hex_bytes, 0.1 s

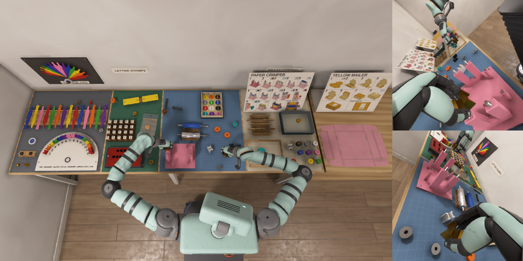R 188 1287 348, 1 100 -1, -80 1 60, 18, tips 13 23 104, 19 54 106, 5 54 105. L -172 1253 378, 1 100 -1, -98 1 -22, 18, tips 13 -23 104, 20 -54 105, 5 -53 105. Base. Camera 1420, 0 93 37, 100 0 0

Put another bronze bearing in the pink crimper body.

8819177C280580571AF5480080080080080080080080080080280183E8008038BDF4F800800800800800800800800800800800800
